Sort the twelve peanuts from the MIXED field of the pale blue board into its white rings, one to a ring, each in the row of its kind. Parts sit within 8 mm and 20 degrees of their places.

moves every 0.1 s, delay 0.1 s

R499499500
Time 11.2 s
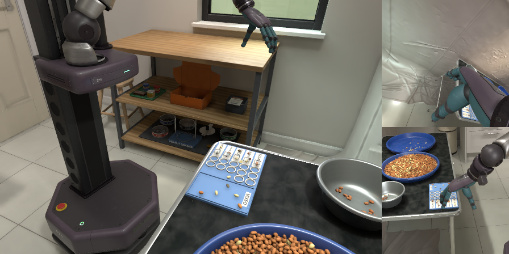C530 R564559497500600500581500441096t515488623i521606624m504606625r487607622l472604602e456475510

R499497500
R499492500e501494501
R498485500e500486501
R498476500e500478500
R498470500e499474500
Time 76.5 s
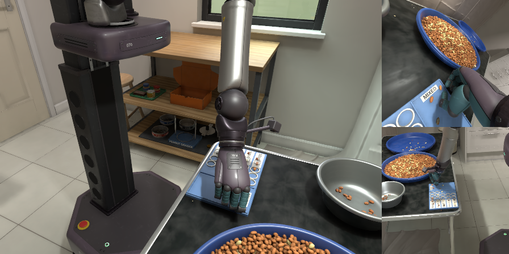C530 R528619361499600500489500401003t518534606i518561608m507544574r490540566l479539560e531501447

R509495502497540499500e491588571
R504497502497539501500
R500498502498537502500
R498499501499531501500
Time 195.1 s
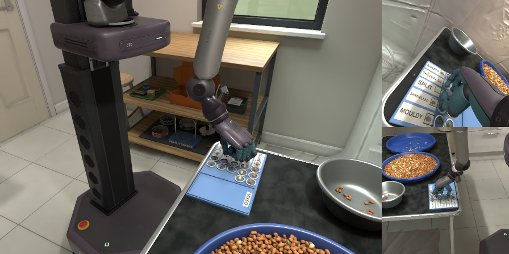C530 R537617402502600498584497446003t518533606i518561608m506543572r490541565l479539558e527482438

R520501525500529500500m500500502e504501566
R517504522500525500500
R513505517500520500500
R507503511500512500500
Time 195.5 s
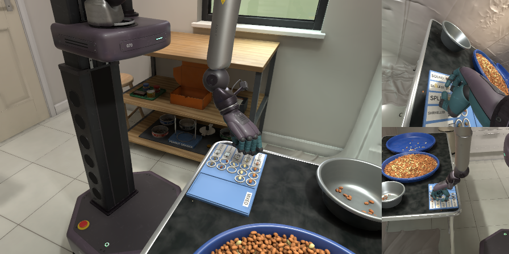C530 R543617409502600498566497425004t518533606i518561608m506543574r490540566l479539559e528482453

hold
hold
hold
hold
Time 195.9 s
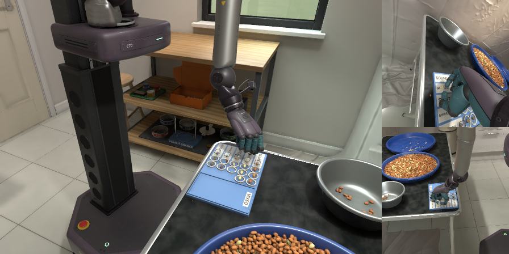C530 R545618412501600498558497418004t518533606i518561608m506543574r490540566l479539559e528484461

hold
hold
R503502497500513500500
R506504496500524500500
R507507499500523500500
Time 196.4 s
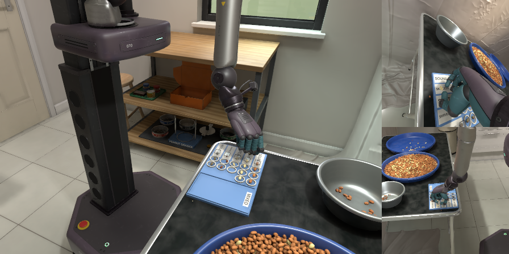C530 R545619411501600497548497412004t518533606i518561608m506543574r490540566l479539559e528486467

R505507502
R502507501
R500505499
R499503500
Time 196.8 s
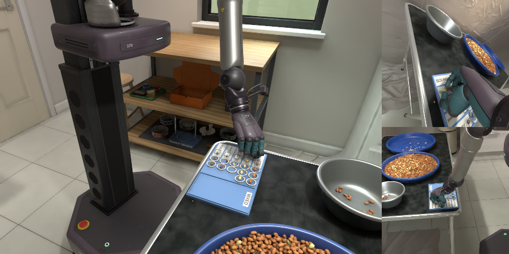C530 R547621411501600497537497407004t518533606i518561608m506543574r490540566l479539559e527491475

hold
hold
hold
hold
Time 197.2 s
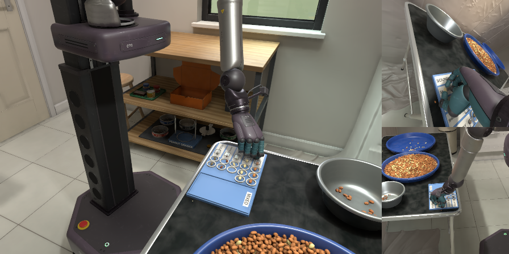C530 R547621411501600497537497407003t518533606i518561608m506543574r490540566l479539559e527492476

Rt500504500i501495500
R499500500500501500500
Ri500495500
Ri500495500
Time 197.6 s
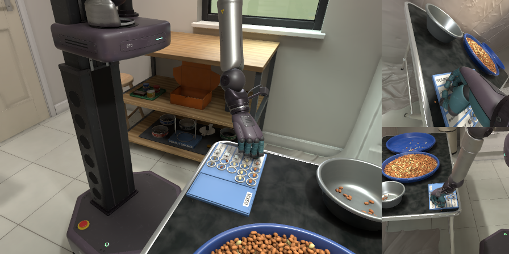C530 R547622411500600497537497407000t518537606i519557608m506543574r490540566l479539559e527492477

Rt500501500
Rt500502500i501495500
Rt500502500
Rt500504500i500499500
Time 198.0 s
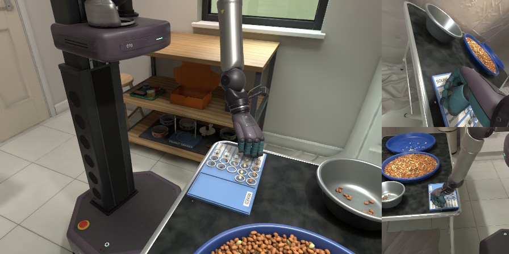C530 R547621411500600497536497407000t518538606i519553608m506543574r490540566l479539559e527492477

Rt500502499i500498499m500500499
Ri500498499m500500498r500500498l500500498
Rm500500497r500500497
Rm500500497l500500497
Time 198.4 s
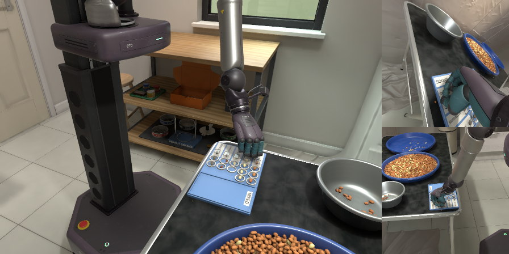C530 R547622411500600497536497407000t517540606i519551607m506543572r490540565l479539558e527492477

R498497499r500500497
R498494499m500501498r500501498l501501498
R499489499t500501500
R499486500
